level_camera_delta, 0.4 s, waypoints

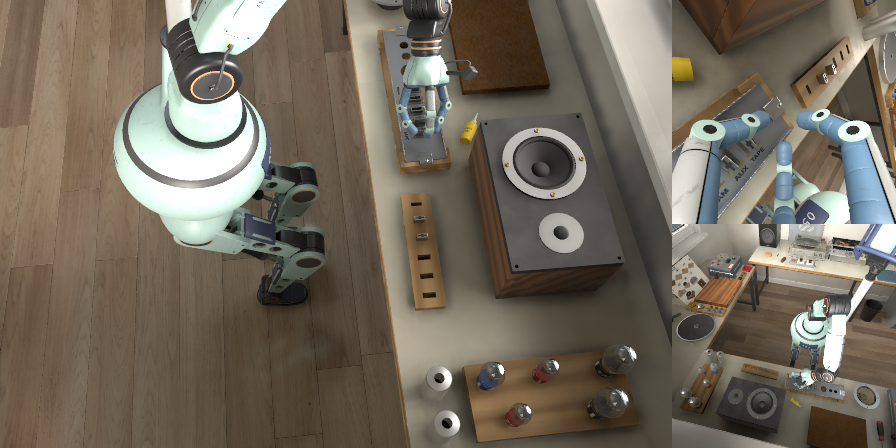R 163 1110 746, 3 73 -69, -83 -37 -42, 33, tips 0 -25 146, 20 12 146, -21 13 147. Base. Camera 1202, -2 90 43, 100 2 0

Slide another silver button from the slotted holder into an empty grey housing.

R499503347498500497501t500500499i501501500m500500500 B500500500
